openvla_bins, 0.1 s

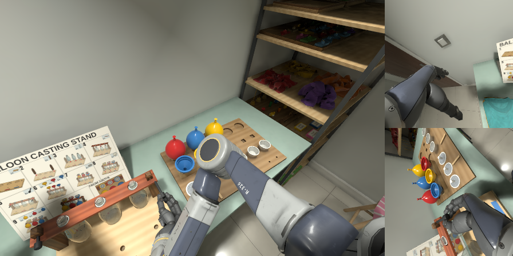R -99 235 566, -51 -60 61, 54 33 77, 9, tips 15 35 124, 24 61 125, 6 58 125, -10 42 56, -22 42 51. L -692 245 180, 0 71 70, 87 34 -35, 96, tips 15 12 123, 21 -106 124, 4 -106 125, -13 -107 122, -28 -104 102. Base. Camera 1547, 0 -71 -70

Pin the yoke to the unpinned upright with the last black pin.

127 130 129 129 128 127 0 128 128 128 128 128 128 128 128 128 128 128 128 128 128 128 128 128 128 128 128 128 255 128 128 128 128 128 128 128 128 128 128 128 128 128 128 128 128 128 128
